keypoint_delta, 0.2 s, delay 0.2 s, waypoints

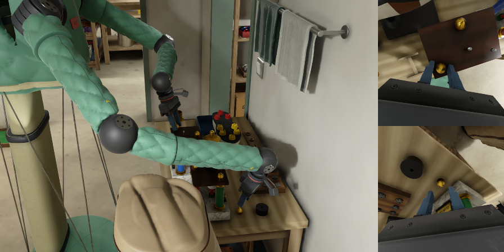R 201 910 1142, -25 95 18, -59 0 -81, 38. L -57 790 1508, 30 95 -12, -38 0 -93, 33. Base. Camera 980, 0 46 89, 100 0 0

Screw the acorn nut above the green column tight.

R500501500501500499500500499 L496490500498501500498501500 B500500499
